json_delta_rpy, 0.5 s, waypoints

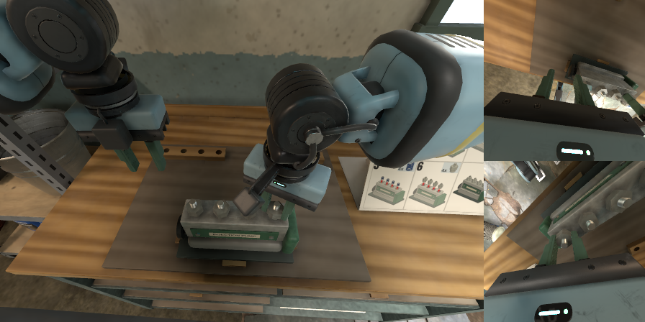R 374 -47 148, 0 0 -100, 41 91 0, 27. L 417 185 209, 1 1 -100, 9 -100 -1, 38. Base. Head 3 48. Camera 194 4 473, 67 4 -74, 6 -100 0

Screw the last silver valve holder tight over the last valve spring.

{"right": {"position": {"x": 0.6, "y": 0.6, "z": -0.7}, "rotation": {"roll": 0.0, "pitch": 0.0, "yaw": -64.1}, "grip": 0.00}, "left": {"position": {"x": -0.5, "y": -0.7, "z": -0.5}, "rotation": {"roll": -0.2, "pitch": 0.1, "yaw": -0.4}}, "base": {"forward": -0.3, "left": -0.2, "turn_left": 0.0}}
